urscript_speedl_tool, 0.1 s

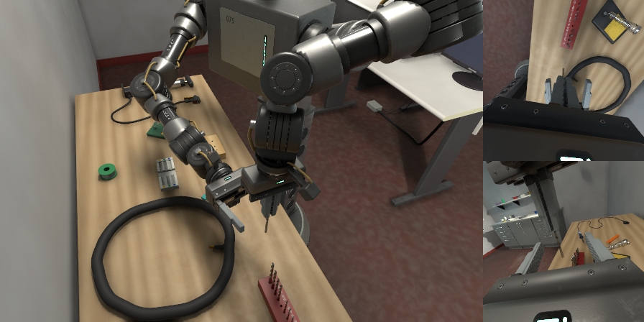R 41 554 426, 59 1 -80, -80 0 -59, 80. L 65 518 413, -1 100 0, -91 0 -41, 4. Base. Camera 762, 1 68 73, 100 -2 0

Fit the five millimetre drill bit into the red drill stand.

speedl(in_tool([0.014, 0.087, -0.076, 0.24, 0.05, 0.07]), a=5) # right
rq_move(70) # right
speedl(in_tool([0.187, 0.011, 0.021, 0.00, 0.00, 0.00]), a=5) # left
rq_move(254) # left
set_base([0.000, 0.000, 0.00])
